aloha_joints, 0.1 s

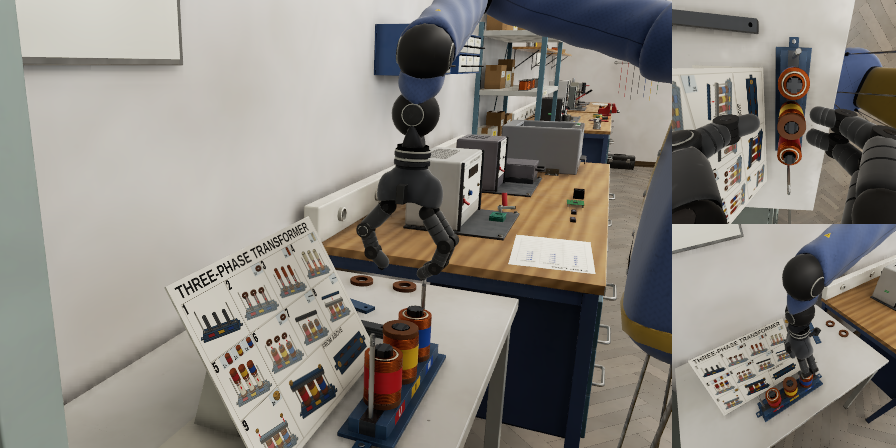R joints 109 17 -108 129 -69 5 11, 529 33 211, 3 2 -100, -99 -16 -3, 57, tips 0 -40 165, 15 39 166, -15 39 167. Torso joints 794. Base. Camera 64 910 551, 55 -79 -26, -82 -57 1
[1.904, 0.298, -1.891, 2.248, -1.199, 0.081, 0.188, 0.37, 0.000, -0.040, 0.165, 0.015, 0.039, 0.166, -0.015, 0.039, 0.167, 0.794, 0.000, 0.000, 0.000]

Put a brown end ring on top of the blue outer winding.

[1.923, 0.391, -1.926, 2.243, -1.202, 0.095, 0.112, 0.37, 0.000, -0.040, 0.165, 0.015, 0.039, 0.167, -0.015, 0.039, 0.167, 0.793, 0.000, 0.000, 0.000]
